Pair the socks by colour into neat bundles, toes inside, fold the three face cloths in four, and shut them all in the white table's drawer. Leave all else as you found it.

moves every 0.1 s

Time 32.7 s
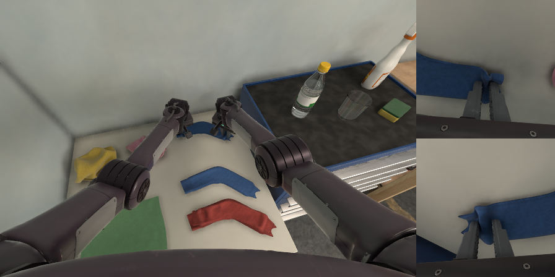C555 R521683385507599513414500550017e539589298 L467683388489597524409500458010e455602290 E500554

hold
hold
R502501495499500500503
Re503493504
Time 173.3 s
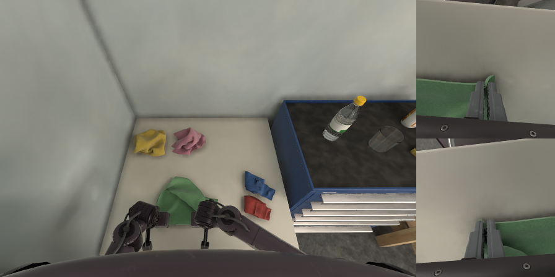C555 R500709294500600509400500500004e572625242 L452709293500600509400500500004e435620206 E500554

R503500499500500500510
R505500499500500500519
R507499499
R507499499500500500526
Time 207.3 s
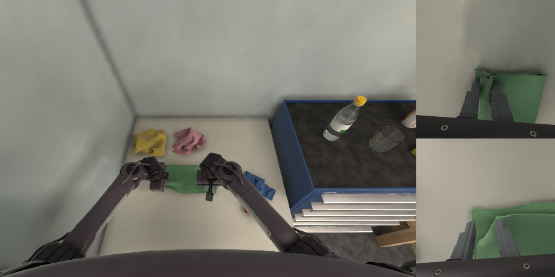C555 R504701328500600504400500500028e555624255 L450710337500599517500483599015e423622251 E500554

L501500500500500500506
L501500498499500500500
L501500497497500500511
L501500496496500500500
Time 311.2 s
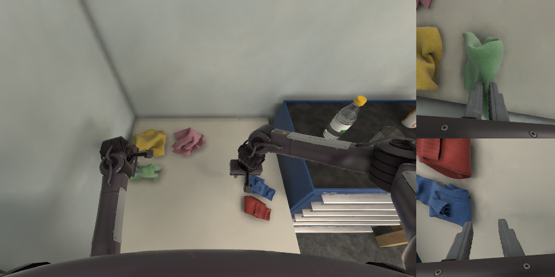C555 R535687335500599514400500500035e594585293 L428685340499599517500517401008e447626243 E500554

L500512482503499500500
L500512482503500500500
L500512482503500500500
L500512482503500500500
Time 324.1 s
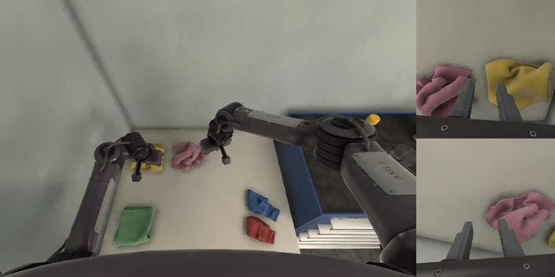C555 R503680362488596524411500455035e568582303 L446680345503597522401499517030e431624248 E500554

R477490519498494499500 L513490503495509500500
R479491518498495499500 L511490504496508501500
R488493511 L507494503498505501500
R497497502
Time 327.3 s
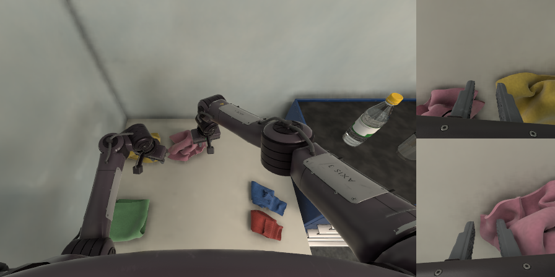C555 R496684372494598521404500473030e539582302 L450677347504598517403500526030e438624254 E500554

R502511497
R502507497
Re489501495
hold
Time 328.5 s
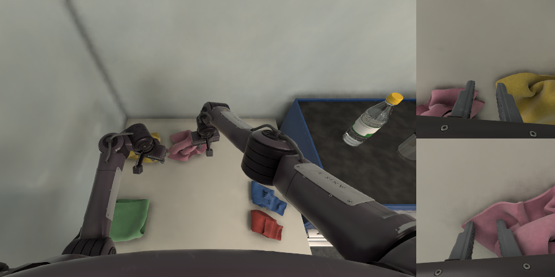C555 R496688372494597522403500474030e531585298 L450677347504598517403500526030e438624255 E500554

R503500495
hold
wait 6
R503500496
R503500496500500500493
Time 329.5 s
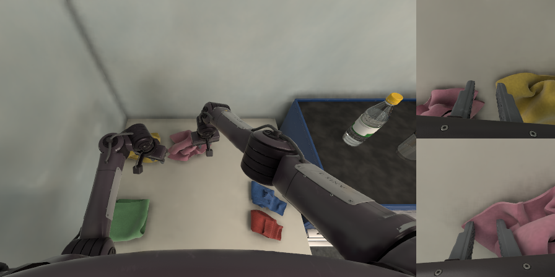C555 R496688373494597522403500474030e531585298 L450677347504598517403500526030e438624255 E500554

R502500495
R501500495500500500490
R499500495
R499500494
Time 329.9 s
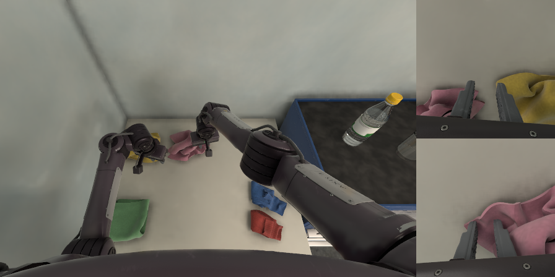C555 R495688372494597522404500474020e530585297 L450677347504598517403500526030e438624255 E500554

R500500495500500500493
R499500495500500500490
R499500495
R499500495500500501496
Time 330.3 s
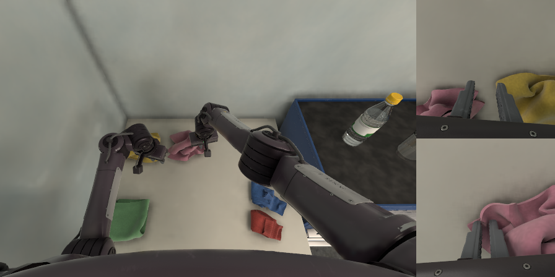C555 R494688372495597522403501474010e530585297 L450677347504598517403500526030e438624255 E500554

hold
R500500496
hold
hold
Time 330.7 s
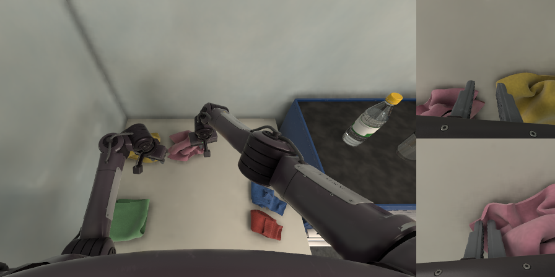C555 R494688372494597522403500474005e530585297 L450677347504598517403500526030e438624255 E500554

R501500496500500500490
hold
hold
hold
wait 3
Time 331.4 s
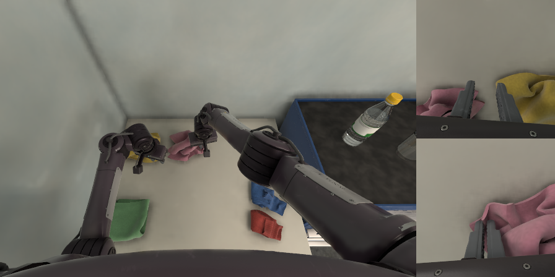C555 R494688372495597522403501474004e530585297 L450677347504598517403500526030e438624255 E500554

R502492499502500502500e520504507 L502501502
R506490495501500502500e539507511 L503502505
R512493487e542506509 L504502507
R512492490500502501500e531503505 L506502507
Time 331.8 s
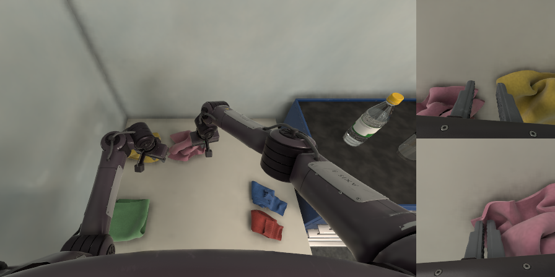C555 R496686370494597523403500474004e544587300 L451678349504598517403500526030e437623257 E500554

R511492492501503501500 L507502507500500500500
R511494491500503500500 L508503506
R512495491500504500500 L510502506
R513496491500505500500 L512502506
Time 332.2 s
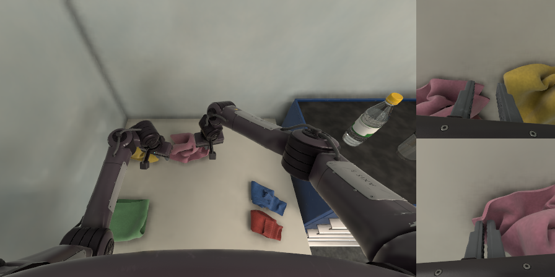C555 R500683367495597524402500479004e555588301 L454680353504599517403500526030e436622260 E500554

R516498490500505500500 L514501507
R516499490500504500500 L515501506
R514498492500503500500 L513501504
R507498495
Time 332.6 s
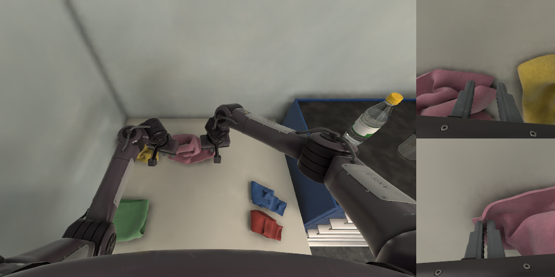C555 R506683364496597524401500485004e563590300 L460681356504598517403500526030e436620263 E500554

hold
hold
L500499499
hold
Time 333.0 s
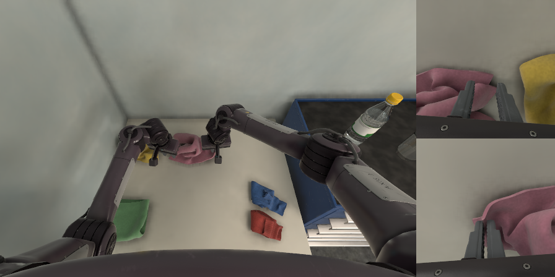C555 R507683363496597524401500485004e564590300 L460681356505598517403500526030e437620263 E500554

hold
R501499499500501501500
L501498499
R501499498500500500500
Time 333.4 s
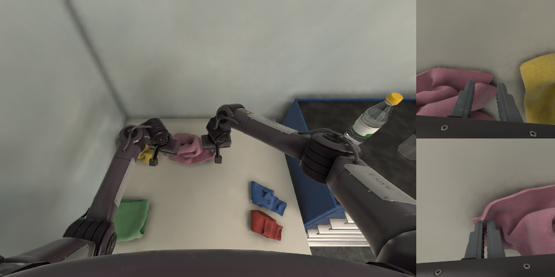C555 R507683364496597524401499486004e564590300 L460681356505598517403500526030e437620263 E500554

L501499499
hold
hold
R500499499 L503504498499502500500
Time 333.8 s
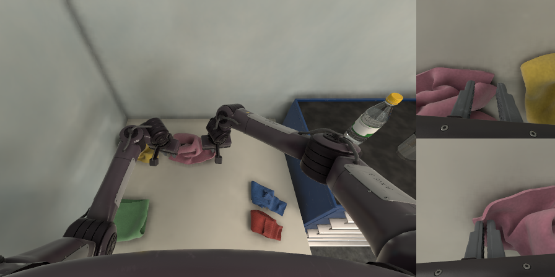C555 R507683363496597524401500486004e564590300 L460681356505598517403500526030e437620264 E500554

L506509496498505501500
L507511496498507501500
L506510496498507500500
L504506497499504500500
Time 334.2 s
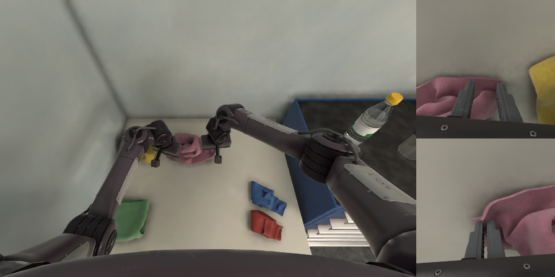C555 R507683363496597524401500486004e564590300 L463686355505599513406500535030e436619266 E500554

hold
hold
hold
hold
L501504499
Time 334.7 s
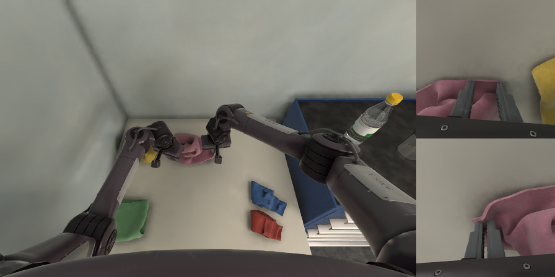C555 R507683363496597524401500486004e564590300 L463686355505599513407500535030e436619266 E500554

L500508499
hold
L500500499
hold
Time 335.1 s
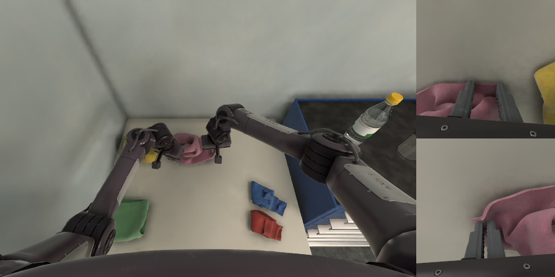C555 R507683363496597524401500486004e564590300 L463688355505599513406500535030e436619266 E500554

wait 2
L501500499
L501501499
hold
L500501499
hold
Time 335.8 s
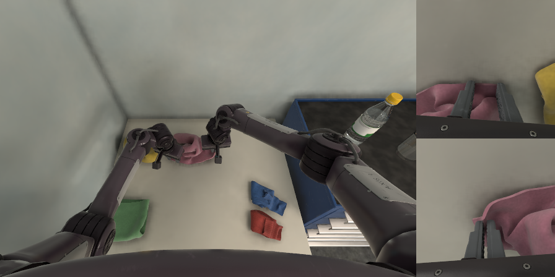C555 R507683364496597524401500486004e564590300 L463689355505599513407500536030e436619266 E500554

L500501499500500500493
L501501499
L502501498500500500490
L503502498
L504502497500500500491
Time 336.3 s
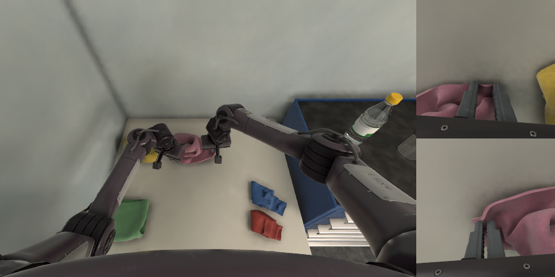C555 R507683364496597524401500486004e564590300 L464689355505599513407500536020e436619266 E500554

L504501497
L503502497500500500497
L504502497
L504502497499500500497
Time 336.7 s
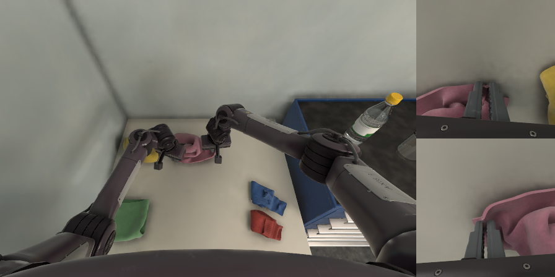C555 R507683364496597524401500486004e564590300 L465689354505599514406500535008e436619266 E500554

hold
L502502497
hold
hold
L502502497500501500490
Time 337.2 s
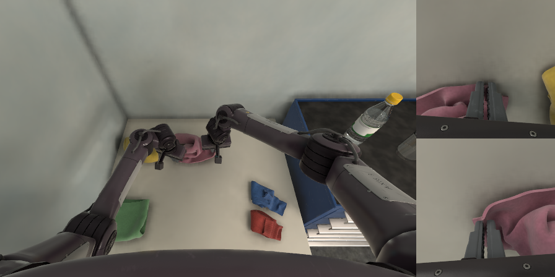C555 R507683364496597524401500486004e564590300 L466689354505599513406500535005e436619266 E500554

hold
hold
L501503498
hold
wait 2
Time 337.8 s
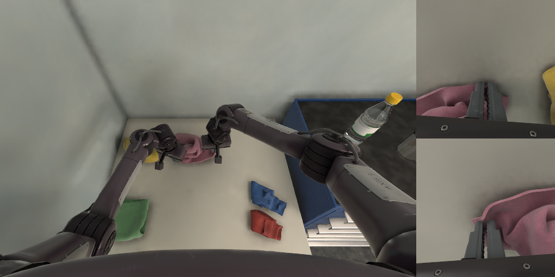C555 R507683364496597524401500486004e564590300 L466689354505599513407500536004e436619266 E500554

R504493494501502500500 L501491497502496500500
R508486488501503500500 L501480495504492500500
R510483485502503500500 L501474495505491499500
R509482485502503500500 L501472494505492499500
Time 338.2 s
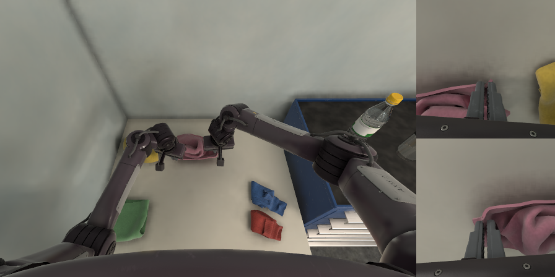C555 R510677359497596527401500489004e571590298 L466680352504598520403499526004e436622260 E500554

R508480486503503500500 L500472494506492500500
R508479486503503500500 L500474494505491500500
R507478487503503500500e515495498 L500475494505491499500
R507477488503504499500e512494500 L500474494505492499500
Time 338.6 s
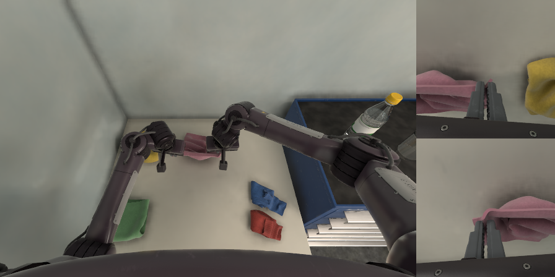C555 R512668353497595531400499494004e579590297 L466669350502596528401499514004e437624254 E500554

R507477489504503499500 L499474494505492500500
R507477490504502499500 L498474495505493500500
R508476491503502499500 L498474495504495500500
R508476492502502499500 L498474496503496500500
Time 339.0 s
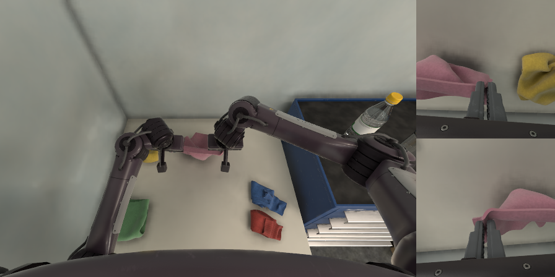C555 R514657349497593537400498497004e584588296 L467657348502594535400500506004e440625249 E500554

R507476493502501498500 L498474497503497501500
R507475494503501498500e504486506 L497474497504497501500
R508475494503501498500e505479508 L497474497504497500500
R508474494503501498500e505477509 L497473497504497500500
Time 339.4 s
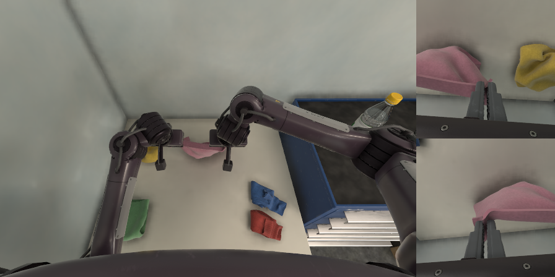C555 R515646347497591541400498498004e587582298 L468646347502592540400501503004e445626247 E500554

R507474495502501498500e504477509 L497473498504497501500
R507475497502501498500e501472510 L497475499503497501500
R506485498501501498500e500479507 L496484500
hold
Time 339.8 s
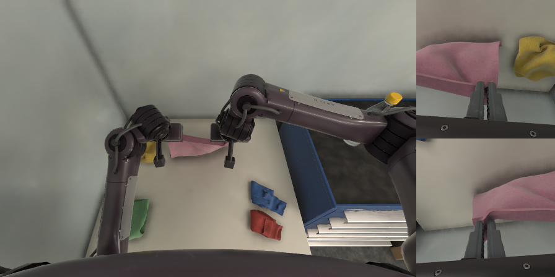C555 R515637346497590544400497500004e589573301 L468638347502590543400502501004e449626247 E500554

L495499500
hold
hold
R505498499 L495497499
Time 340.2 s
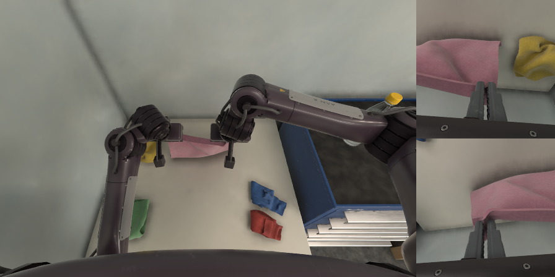C555 R515637346497590544400497500004e589573301 L468638347502590543400501501004e449625247 E500554

R505493499e498491501 L495492500e494492505
R505485499e498482501 L495484500e493483505
R505478499e498477501 L495477500e495478505
R505474498e498476502 L495473499e499478506
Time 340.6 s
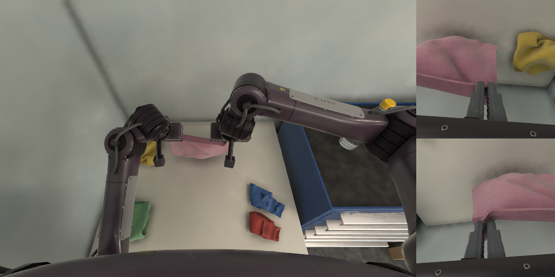C555 R515636346497590544400497500004e589573301 L468637347502590543400501501004e450627247 E500554

R505476498e498477502 L495474500e498479506
R505480499e498479501 L495478500e495480505
R505483499e498480501 L495481500e493480505
R504482499e498480501 L495481500e493480504
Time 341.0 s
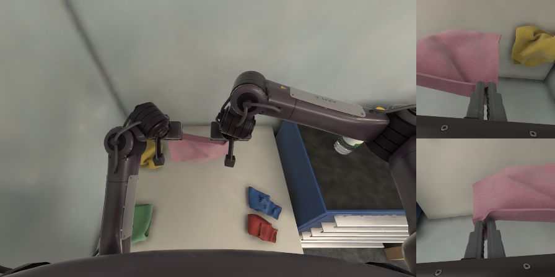C555 R515635346497590544400497500004e589573301 L468636347502590543400501501004e451626247 E500554

R504483499e498481501 L495482500e492480504
R505489499e499484500 L495488499e488481503
Le489490503
R505501498
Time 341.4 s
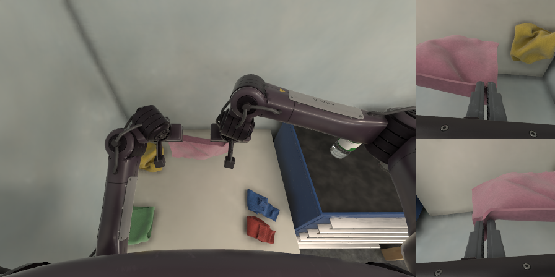C555 R516637346497590544400497500004e589572301 L468638347502590543400501501004e449625247 E500554

L495500500
hold
hold
hold
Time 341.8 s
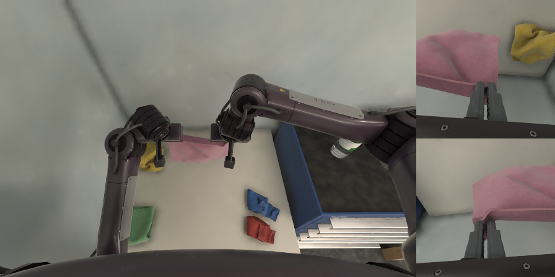C555 R515637346497590544400497500004e589572301 L468638346502590543400501501004e449626247 E500554

hold
R503501501500500496500e493494505 L497498500501497502500
R502502502499500494500e490491508 L499497501502497503500
L498497501
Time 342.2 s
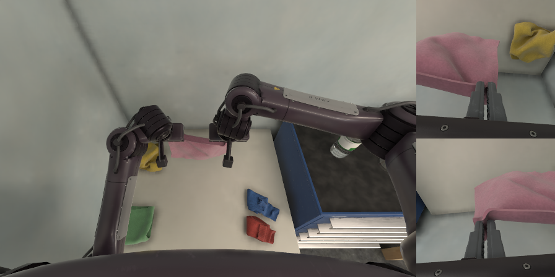C555 R515638347500590544400501500004e587571302 L469637347499590544400500500004e446626248 E500554

hold
R503500499
R504500499
hold
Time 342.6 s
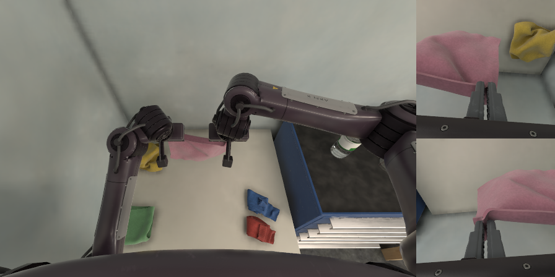C555 R515638347501590544400501500004e586570303 L469637347499590544400500499004e446625248 E500554

hold
hold
hold
hold
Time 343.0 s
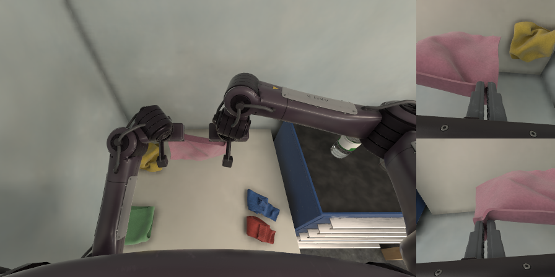C555 R515638347501590544400501500004e586570303 L469637347500590544400500499004e446625248 E500554

hold
hold
hold
hold
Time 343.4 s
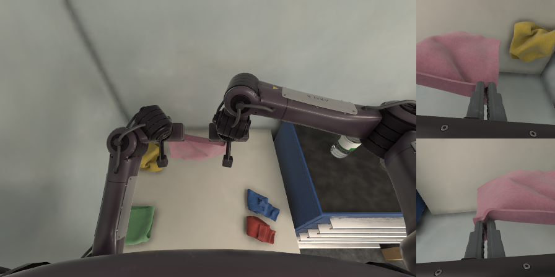C555 R515638347501590544400501500004e586570303 L469637347499590544400500499004e446625248 E500554

hold
hold
hold
hold
R503514495495500499500e497493503 L498513496495499501500
